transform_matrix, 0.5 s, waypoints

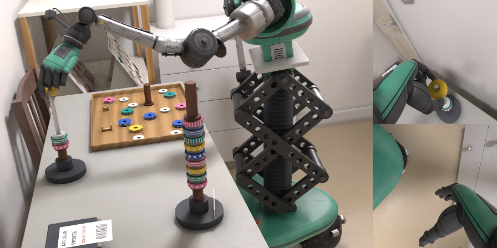R 7 -357 518, -69 16 -70, 60 -42 -69, 96, tips 15 -12 123, 21 106 124, 4 106 125, -13 107 122, -28 104 102. L 682 533 1032, 34 -12 -93, -34 -94 -1, 28, tips 13 -17 124, 15 -75 125, 6 -45 65, -10 -42 57, -22 -42 52. Base. Camera 243 1763 1460, 5 -91 -41, -100 -2 -7
right matrix: 0.403 0.597 -0.694 0.007 0.894 -0.418 0.160 -0.357 -0.195 -0.685 -0.702 0.518; gripper: 0.096; thumb: 0.015 -0.012 0.123; index: 0.021 0.106 0.124; middle: 0.004 0.106 0.125; ring: -0.013 0.107 0.122; little: -0.028 0.104 0.102
left matrix: 0.877 -0.336 0.345 0.682 -0.315 -0.942 -0.118 0.533 0.364 -0.005 -0.931 1.032; gripper: 0.028; thumb: 0.013 -0.017 0.124; index: 0.015 -0.075 0.125; middle: 0.006 -0.045 0.065; ring: -0.010 -0.042 0.057; little: -0.022 -0.042 0.052
base: 0.000 0.000 0.000

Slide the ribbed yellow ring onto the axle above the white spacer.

left matrix: 0.875 -0.336 0.348 0.682 -0.313 -0.942 -0.123 0.534 0.369 -0.001 -0.930 0.928; gripper: 0.013; thumb: 0.015 -0.024 0.123; index: 0.015 -0.068 0.124; little: -0.021 -0.042 0.052
